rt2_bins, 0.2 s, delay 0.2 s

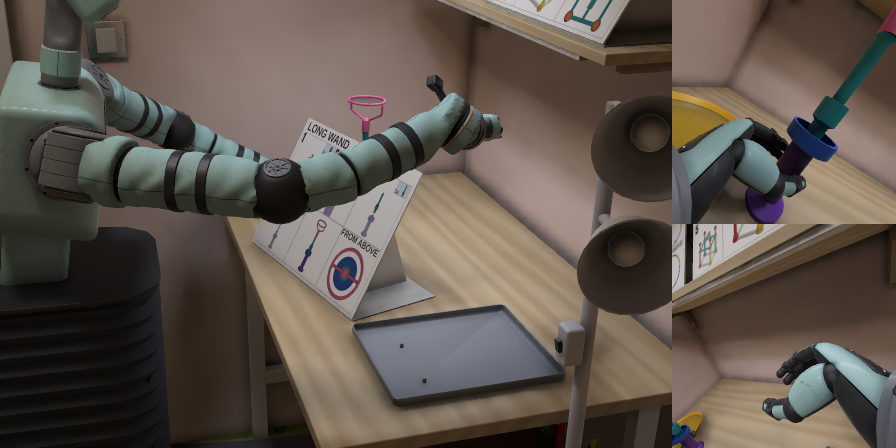R 726 -148 1100, -2 88 -47, 100 2 0, 30, tips 13 18 104, 18 61 105, 3 61 105. L 682 336 803, 49 -85 -18, -87 -50 -1, 28, tips 13 -17 104, 18 -57 105, 4 -58 105. Base. Camera 155 -1522 1555, 22 89 -39, 97 -24 0

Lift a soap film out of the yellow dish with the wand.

0 128 128 128 128 128 128 159 128 128 128 128 128 128 128 128 128 128 128 128 128 128 128 73 128 131 128 128 123 128 128 123 128 128 128 128
